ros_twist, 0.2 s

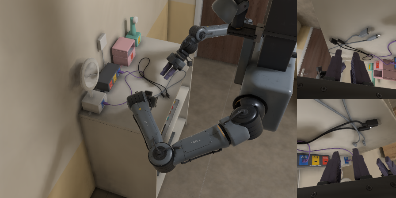R 495 -192 91, 47 57 -68, -78 63 0, 27. L 500 6 95, 0 -74 -67, 100 0 -1, 22. Base. Camera 102 1122 1345, 24 -65 -73, -94 -34 -1

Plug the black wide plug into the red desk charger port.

right_twist: {linear: {x: -0.050, y: -0.075, z: 0.008}, angular: {x: 0.00, y: 0.00, z: -0.21}}
right_gripper: {position: 0.027}
left_twist: {linear: {x: -0.096, y: -0.107, z: -0.022}, angular: {x: 0.03, y: 0.00, z: 0.73}}
left_gripper: {position: 0.022}
cmd_vel: {linear: {x: 0.000, y: 0.000}, angular: {z: 0.00}}
